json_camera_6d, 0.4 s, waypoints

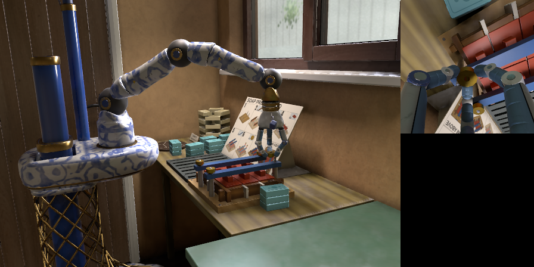R 245 66 1208, 4 98 21, -81 -9 58, 26, tips 0 -21 146, 18 10 146, -18 11 146. Base. Camera 468, -4 -98 -21
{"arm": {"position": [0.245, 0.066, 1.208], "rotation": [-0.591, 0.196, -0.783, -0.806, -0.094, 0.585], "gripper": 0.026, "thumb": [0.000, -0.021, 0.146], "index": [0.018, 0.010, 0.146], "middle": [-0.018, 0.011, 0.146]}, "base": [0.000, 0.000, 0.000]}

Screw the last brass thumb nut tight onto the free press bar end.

{"arm": {"position": [0.267, 0.058, 1.238], "rotation": [-0.504, 0.210, -0.838, -0.863, -0.073, 0.500], "gripper": 0.012, "thumb": [0.000, -0.012, 0.142], "index": [0.007, 0.004, 0.140], "middle": [-0.007, 0.003, 0.140]}, "base": [0.000, 0.000, 0.000]}
